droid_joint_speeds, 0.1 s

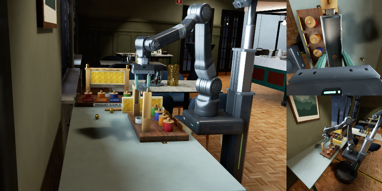R joints -26 25 85 0 70 -63, 501 141 226, 0 0 -100, 100 -2 0, 50. Torso joints 448. Base. Camera 820 1559 503, -22 -95 -22, -98 21 4

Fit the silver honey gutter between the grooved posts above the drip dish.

[0.00, 0.05, 0.07, 0.00, -0.12, 0.00, 0.64, -0.001, 0.000, 0.000, 0.00]
